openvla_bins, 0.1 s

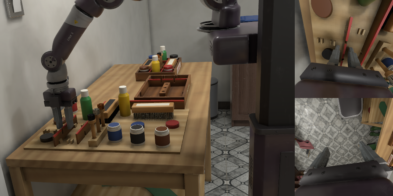R 583 -340 1212, 8 94 33, -99 4 11, 94. L -277 89 1127, 8 94 33, 98 -1 -21, 28. Base. Camera 480, -8 -94 -33

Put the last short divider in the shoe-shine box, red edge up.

128 128 128 128 128 128 255 128 128 128 128 128 128 0 128 128 128
